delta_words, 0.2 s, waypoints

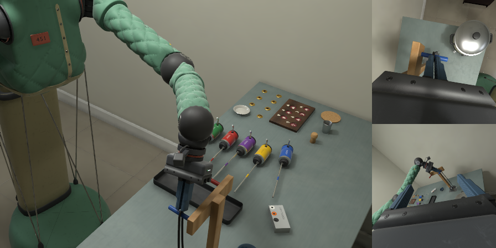R -460 671 788, 99 7 -8, -10 43 -90, 110. L 36 837 799, -11 89 -45, -82 17 55, 5. Camera 2051, 3 59 81, 100 -5 0

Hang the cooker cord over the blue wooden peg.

R right 0 tipaway 0 L right 0 tipaway 0 open 15
